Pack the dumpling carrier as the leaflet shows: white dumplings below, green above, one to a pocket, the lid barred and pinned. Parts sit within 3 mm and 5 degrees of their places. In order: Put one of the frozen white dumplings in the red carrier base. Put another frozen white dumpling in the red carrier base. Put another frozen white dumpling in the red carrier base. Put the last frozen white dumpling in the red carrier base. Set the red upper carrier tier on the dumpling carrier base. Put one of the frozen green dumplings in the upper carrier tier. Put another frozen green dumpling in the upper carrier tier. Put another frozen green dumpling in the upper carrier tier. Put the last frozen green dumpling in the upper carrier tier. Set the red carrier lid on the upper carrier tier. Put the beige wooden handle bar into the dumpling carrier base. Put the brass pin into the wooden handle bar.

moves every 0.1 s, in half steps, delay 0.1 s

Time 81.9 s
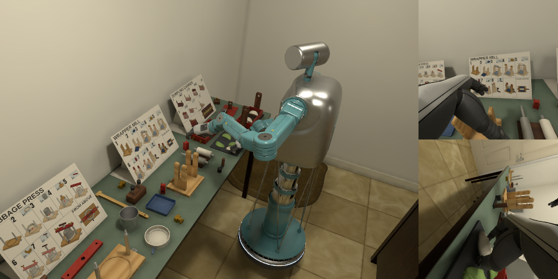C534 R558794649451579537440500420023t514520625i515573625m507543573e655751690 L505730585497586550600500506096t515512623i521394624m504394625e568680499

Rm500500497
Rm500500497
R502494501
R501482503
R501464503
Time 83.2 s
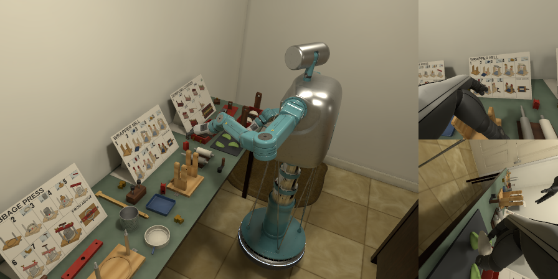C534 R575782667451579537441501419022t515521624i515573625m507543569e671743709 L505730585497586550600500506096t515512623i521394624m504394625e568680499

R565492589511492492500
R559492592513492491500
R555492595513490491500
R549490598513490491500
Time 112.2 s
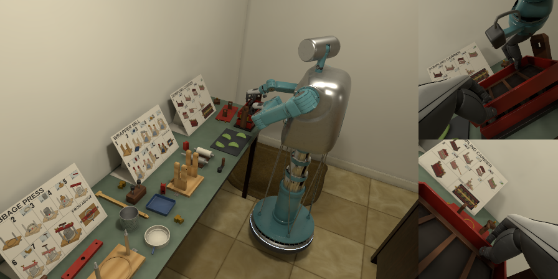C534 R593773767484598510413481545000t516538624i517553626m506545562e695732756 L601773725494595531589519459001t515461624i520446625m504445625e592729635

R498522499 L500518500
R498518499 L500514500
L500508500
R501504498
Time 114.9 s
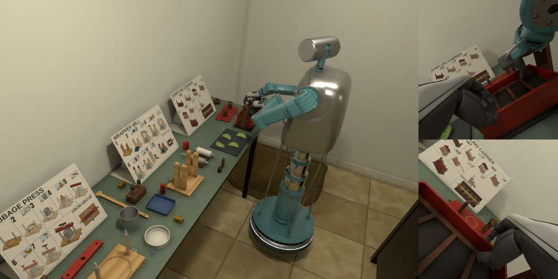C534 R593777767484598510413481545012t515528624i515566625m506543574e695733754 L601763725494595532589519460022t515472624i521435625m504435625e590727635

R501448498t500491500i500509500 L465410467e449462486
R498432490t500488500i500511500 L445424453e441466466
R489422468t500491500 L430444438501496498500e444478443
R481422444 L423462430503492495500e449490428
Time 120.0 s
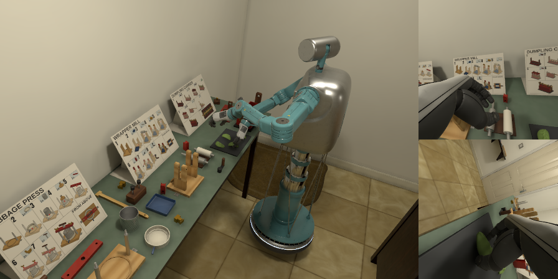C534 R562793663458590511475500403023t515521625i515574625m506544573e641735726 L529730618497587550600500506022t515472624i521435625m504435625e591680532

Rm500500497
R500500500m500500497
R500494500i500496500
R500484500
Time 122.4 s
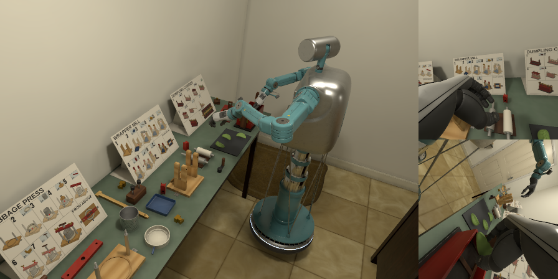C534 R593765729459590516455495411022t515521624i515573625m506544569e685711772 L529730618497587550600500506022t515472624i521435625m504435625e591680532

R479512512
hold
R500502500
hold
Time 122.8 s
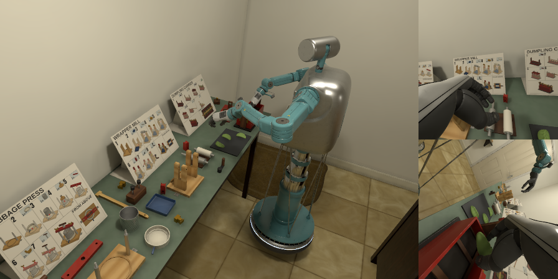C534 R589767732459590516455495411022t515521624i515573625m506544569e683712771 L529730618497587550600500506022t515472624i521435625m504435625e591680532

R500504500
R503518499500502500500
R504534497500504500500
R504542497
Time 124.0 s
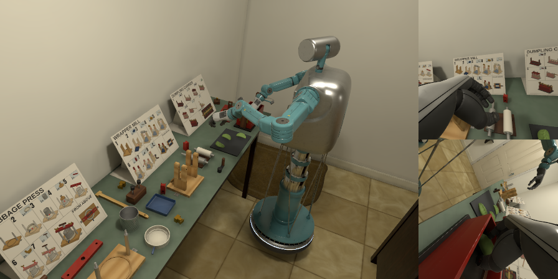C534 R590778732459590517453495412024t515520624i515574625m506544569e683716769 L529730618497587550600500506022t515472624i521435625m504435625e591680532

R500496500m500500504
R498480499506502496500
R498464499512502495500m500500502
R500460504509502496500
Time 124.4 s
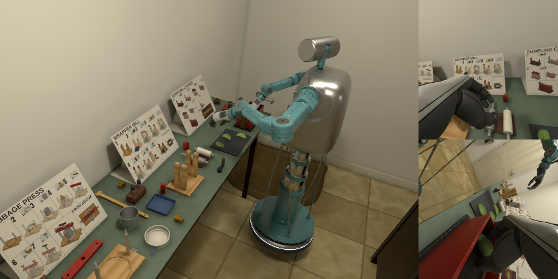C534 R590776732461590520453498412026t515518624i515576626m506544573e682715769 L529730618497587550600500506022t515472624i521435625m504435625e591680532

R507466517
R518480536
R527496549
R528512552
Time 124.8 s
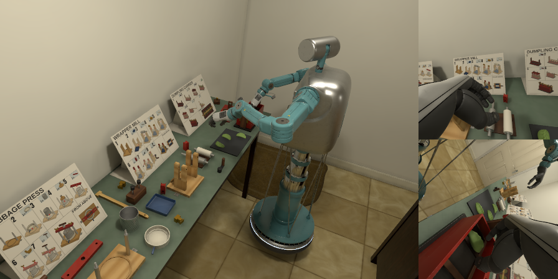C534 R592770737462590522452502412026t515518624i515576626m506543574e686710772 L529730618497587550600500506022t515472624i521435625m504435625e591680532

R521524542
R511530523
R502530505
R495522488
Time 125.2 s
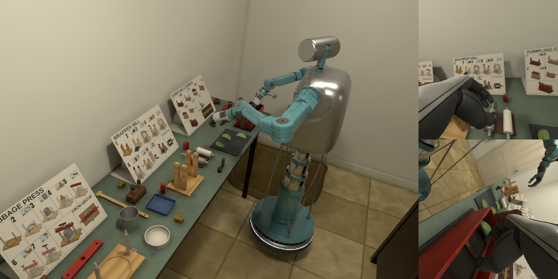C534 R596774744462590522452501412026t515518624i515576626m506543574e689709772 L529730618497587550600500506022t515472624i521435625m504435625e591680532

R490512479
R488506479
R489504481
R495502488
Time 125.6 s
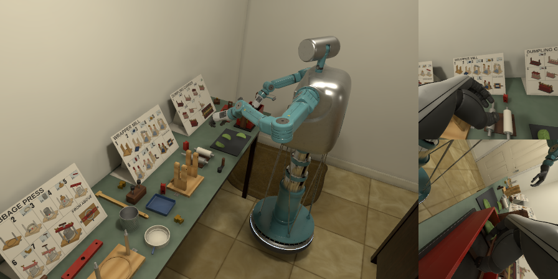C534 R594777740462590522452501412026t515518624i515576625m506543574e687713771 L529730618497587550600500506022t515472624i521435625m504435625e591680532

hold
hold
R500500500
hold
R497500496
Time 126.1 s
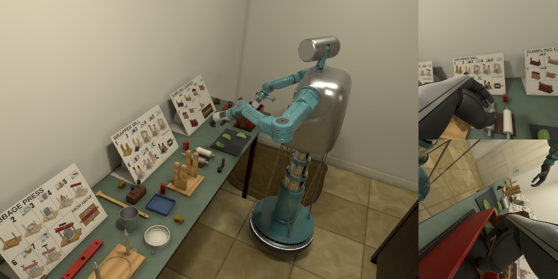C534 R593777739462590522452501412026t515518624i515576625m506543574e686713770 L529730618497587550600500506022t515472624i521435625m504435625e591680532

R494500495
hold
hold
hold
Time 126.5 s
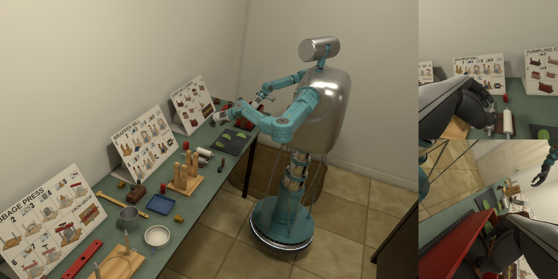C534 R593778738462590522452501412026t515518624i515576625m506543574e686714770 L529730618497587550600500506022t515472624i521435625m504435625e591680532

R503484504
R504466506t501497501i500502500
R497446505
R485436504t500498500
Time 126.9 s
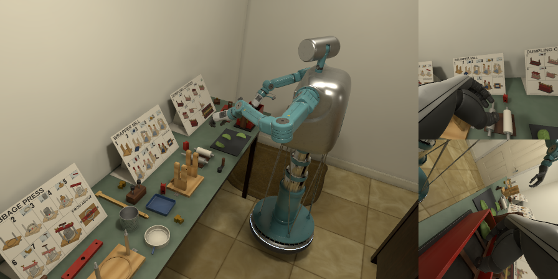C534 R593771739462590522452501412029t515516625i515577625m506543574e687711772 L529730618497587550600500506022t515472624i521435625m504435625e591680532

R457432501
R430436496
R414448479502502501500
R411462460501504503500e410510479
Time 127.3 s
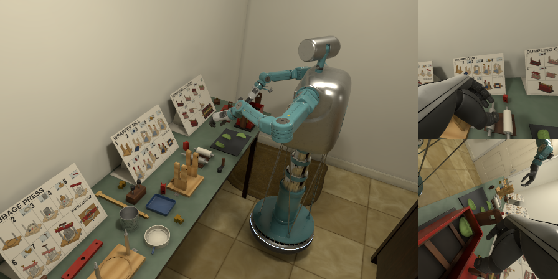C534 R582759739462590522452501412030t515516624i515578625m506543574e680710772 L529730618497587550600500506022t515472624i521435625m504435625e591680532

R415484437502506505500
R424504424502508505500
R436524412504510506500
R447538409504510506500
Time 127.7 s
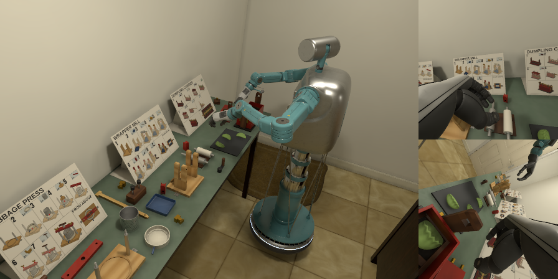C534 R564758723461588526447501415030t515516624i515578625m506543574e658716763 L529730618497587550600500506022t515472624i521435625m504435625e591680532

R459550408503510508500
R468558408503510508500
R474562409502508505500
R479566411502508505500
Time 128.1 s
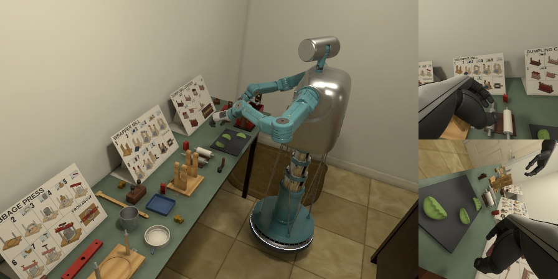C534 R556769704459586531441501419030t515516624i515578625m506543574e648726748 L529730618497587550600500506022t515472624i521435625m504435625e591680532

R487568415
R492566422501502503500
R495554439
R498540459
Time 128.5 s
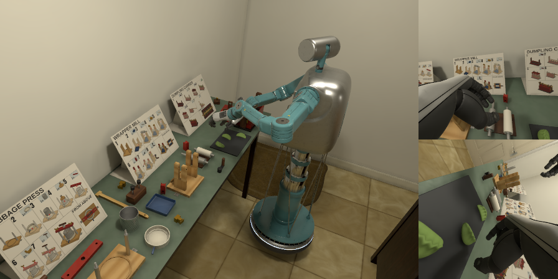C534 R553781689458585532439500421030t515516624i515578625m506543574e645733736 L529730618497587550600500506022t515472624i521435625m504435625e591680532

R499520479
R501506494
hold
hold
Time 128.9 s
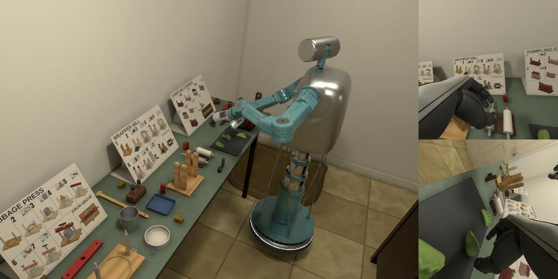C534 R553785685458585532439500421030t515516624i515578625m506543574e645736731 L529730618497587550600500506022t515472624i521435625m504435625e591680532

R500516500
R502532501
R503536499
R503532499502498501500
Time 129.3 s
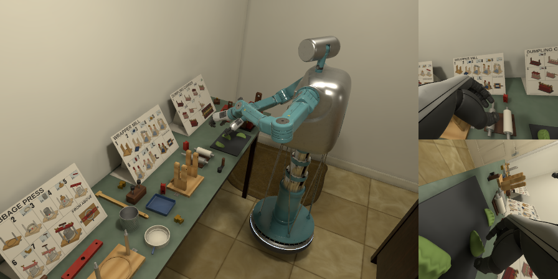C534 R553790686458585532439500421030t515516624i515578625m506543574e645737729 L529730618497587550600500506022t515472624i521435625m504435625e591680532

R500526500
R500518500500500500500
R500508500
hold
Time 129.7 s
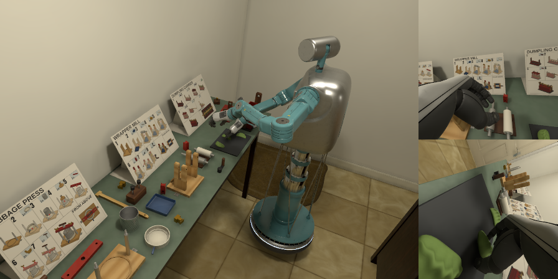C534 R553793685458585532439500420030t515516624i515577625m506543574e646738728 L529730618497587550600500506022t515472624i521435625m504435625e591680532

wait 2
R500502500t500503500i500497500
Rt500505500i500495500
hold
Rt500504500i500495500
Rt501504500i501495500
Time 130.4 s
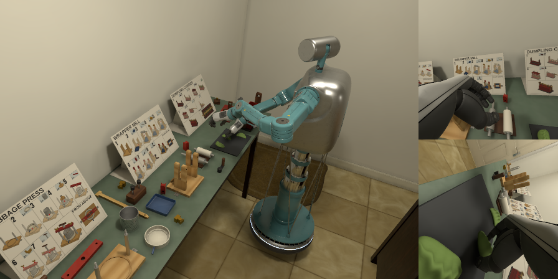C534 R553793685458585532439500420024t514520624i515574625m506543574e646738728 L529730618497587550600500506022t515472624i521435625m504435625e591680532

Ri501494500
Rt501502500i501496500
Rt501503499i501496499m500500497
Rt501505499i501495499
Rm500500497
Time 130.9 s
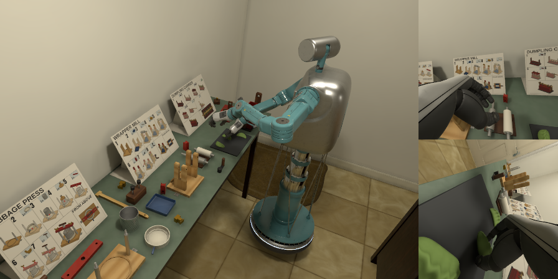C534 R553793685458585532439500420023t515520624i515573626m507544573e646738728 L529730618497587550600500506022t515472624i521435625m504435625e591680532

R501500503t500505500m500500497
R501494503
R500484500
R500466500
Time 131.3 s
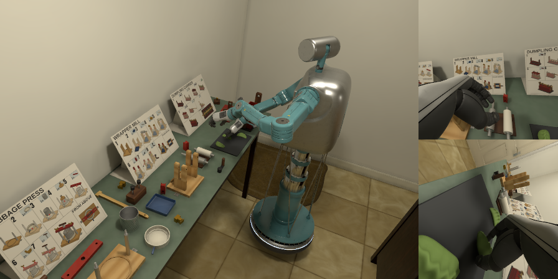C534 R553792686458585532439500421022t515521625i515572625m507544569e646737729 L529730618497587550600500506022t515472624i521435625m504435625e591680532

R500448504
R498432526500498500500
R500422549
R506422568501496498500
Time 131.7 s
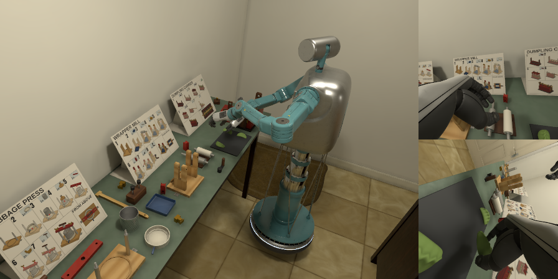C534 R553779691457585532440500420022t515521625i515572625m507544569e645733736 L529730618497587550600500506022t515472624i521435625m504435625e591680532

R512426580501494498500
R517434587503494499500
R522440589503494499500
R530448591501492498500
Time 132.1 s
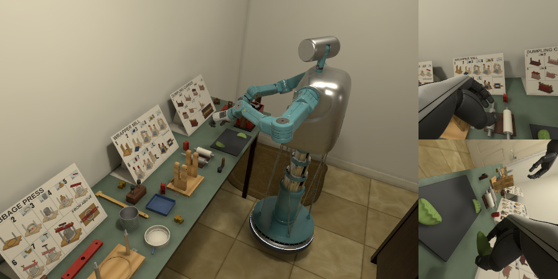C534 R556766706457584532443502418022t515521625i515572625m507544569e648726748 L529730618497587550600500506022t515472624i521435625m504435625e591680532

R538454593501492498500
R547462593503492499500
R555472592504492497500
R560482590502492496500e574452553
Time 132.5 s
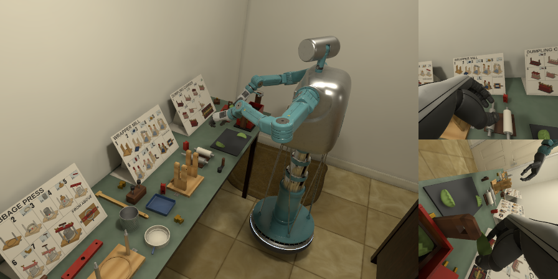C534 R567756728455584530449504414022t515521625i515572625m507544569e663715766 L529730618497587550600500506022t515472624i521435625m504435625e591680532

R567492585501494498500e581454545
R574504580503494499500
R581514576503494499500
R583524571
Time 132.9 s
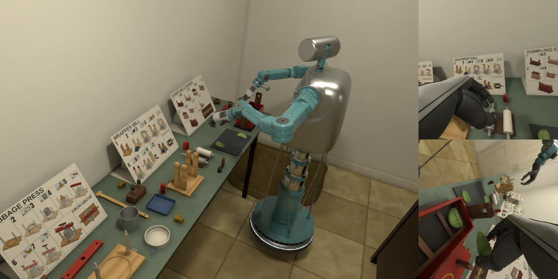C534 R580755743455584529453505412022t515521625i515572625m507544569e676708772 L529730618497587550600500506022t515472624i521435625m504435625e591680532

R582532563
R580540555
R574542548
R559538538
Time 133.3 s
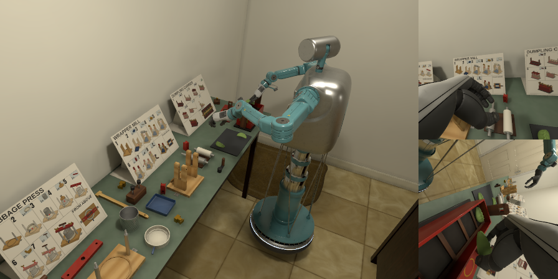C534 R597762756454584529453505412022t515521625i515572625m507544569e694701775 L529730618497587550600500506022t515472624i521435625m504435625e591680532

R540530527
R521518513
hold
hold
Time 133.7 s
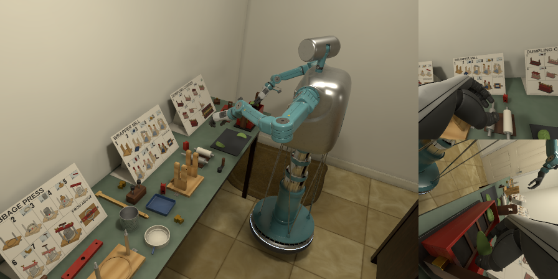C534 R605768761455584529453505412022t515521625i515572625m507544569e701697775 L529730618497587550600500506022t515472624i521435625m504435625e591680532

hold
hold
R500518500498500499500
R499534497
R499542497
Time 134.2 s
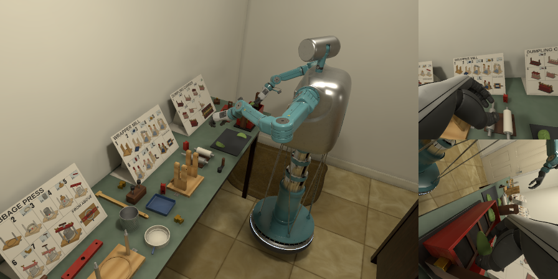C534 R605770760455585528453505412022t515521625i515572625m507544569e701698775 L529730618497587550600500506022t515472624i521435625m504435625e591680532

R500536500501502498500
R500530500
R500522500500500500500t501503499i500496499m500500499
Rt500501500i500499500m500500499
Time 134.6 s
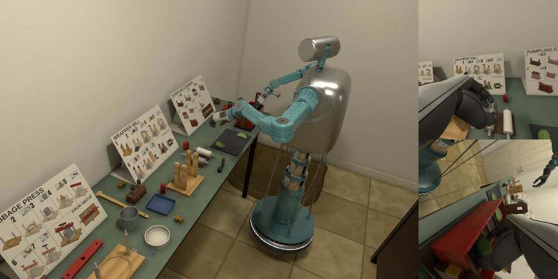C534 R605777760456585529453505412022t515521625i515572625m507544569e699702774 L529730618497587550600500506022t515472624i521435625m504435625e591680532

Rt500499500i500501500m500500501
Rt500499500i500502500m500500501
R500502500t500498500i500502500
Rt500498500i500503500
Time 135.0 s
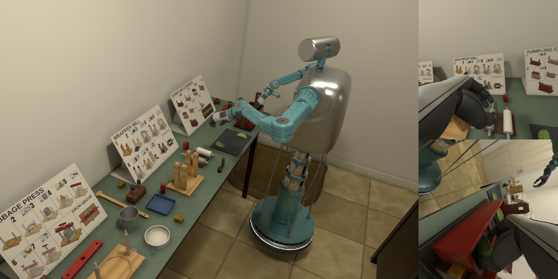C534 R605778760456585529453505412024t515519625i515574625m507544569e699703774 L529730618497587550600500506022t515472624i521435625m504435625e591680532

R500500500t500498500i500502500
Rm500500502
R500496500m500500503
R500478500494500504500m500500504
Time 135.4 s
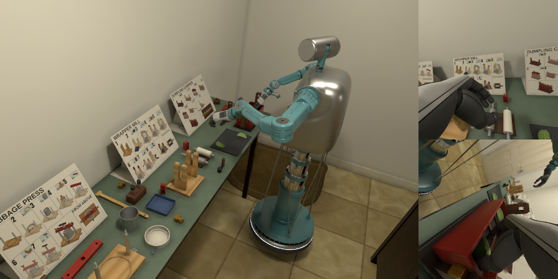C534 R605778760456585529453505412027t515517625i515576625m507543570e699703774 L529730618497587550600500506022t515472624i521435625m504435625e591680532

R500460500487500507500t500501500
R498458495490502506500
R492468485m500500501
R481482466
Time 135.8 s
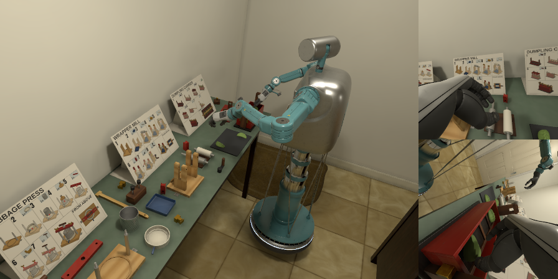C534 R604770759453585524452498412027t515518625i515576625m507543574e701700774 L529730618497587550600500506022t515472624i521435625m504435625e591680532

R473496451
R472512448
R479526458e470524496
R489532477
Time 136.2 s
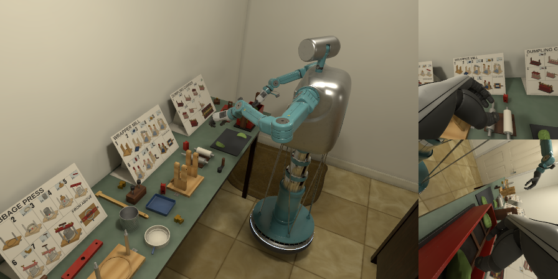C534 R599772749453585524452498412027t515518625i515576625m507543574e695704774 L529730618497587550600500506022t515472624i521435625m504435625e591680532

R497530496
R507522513
R513510522
R513504524
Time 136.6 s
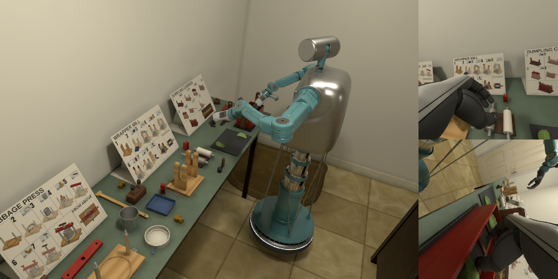C534 R600777750453585524452498412027t515518625i515576625m507543574e695705773 L529730618497587550600500506022t515472624i521435625m504435625e591680532

R510504521
hold
hold
R500500500
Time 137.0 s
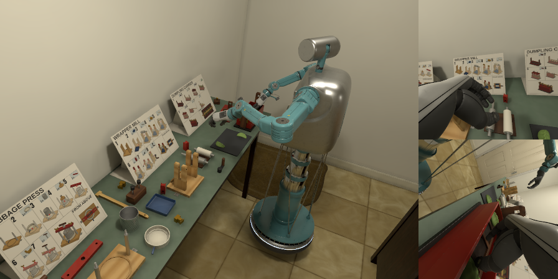C534 R601777753453585524452498412027t515518625i515576625m507543574e696705773 L529730618497587550600500506022t515472624i521435625m504435625e591680532

hold
R500498500
R499488497
R496474494
R496456494
R496442500t500498500i500502500
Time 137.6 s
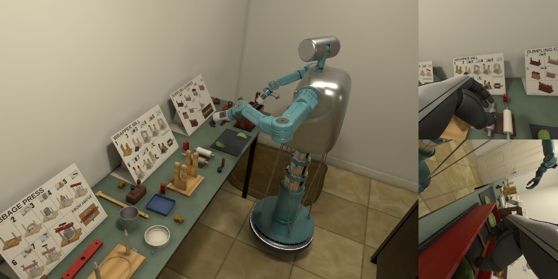C534 R601774752453585524452498412027t515518625i515576625m507543574e697704774 L529730618497587550600500506022t515472624i521435625m504435625e591680532

R482436509
R462436517
R445444524
R438454530
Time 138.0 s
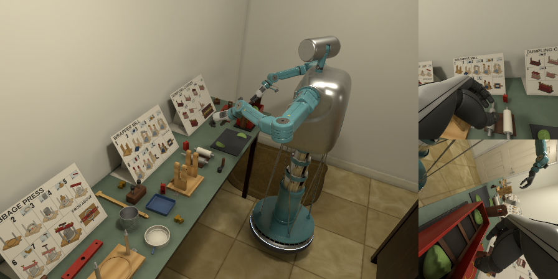C534 R595760755453585524452498412029t515517625i515578625m507543574e696700775 L529730618497587550600500506022t515472624i521435625m504435625e591680532

R446466527
R461476521
R479486512500500500500
hold
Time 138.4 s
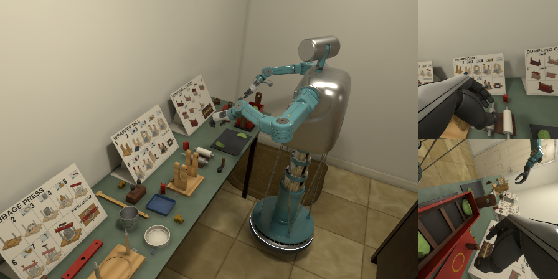C534 R585754760453585524452498412029t515516625i515578625m507543574e688701775 L529730618497587550600500506022t515472624i521435625m504435625e591680532

R499500502500500500500
hold
hold
B500501501
B501504508
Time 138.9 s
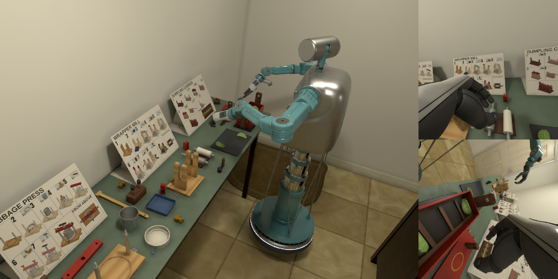C534 R585754760453585524453498412029t515516625i515578625m507543574e686702775 L529730617497587550600500506022t515472624i521435625m504435625e591680531

B504511521
B506519536
B508526549
B510531560
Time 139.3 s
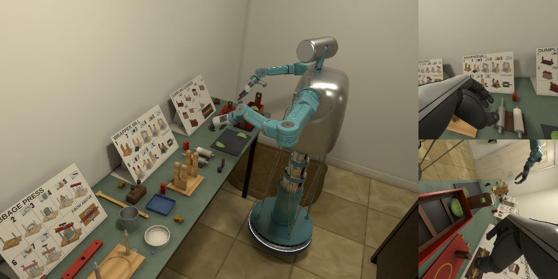C534 R572754749451585520460498409029t515516625i515578625m507543574e675702773 L527729602493587549599500514022t515472624i521435625m504435625e595680524

B511534567
B510536570
B510536570
B510535567
